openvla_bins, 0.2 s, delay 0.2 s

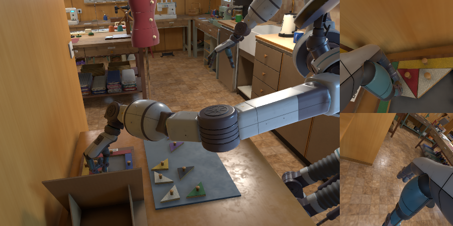R 328 -303 1767, 4 90 44, -97 -7 24, 119, tips 21 -14 152, 30 130 154, 6 130 155. L -285 235 1136, 5 90 44, 72 -34 60, 2, tips 22 -40 153, 24 -72 155, 9 -54 89. Base. Camera 738, -4 -90 -44

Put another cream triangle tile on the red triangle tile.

128 128 128 128 128 128 255 128 128 128 128 128 128 128 128 128 128 127 128 128 128 128 6 128 131 128 128 126 127 128 128 129 128 128 128
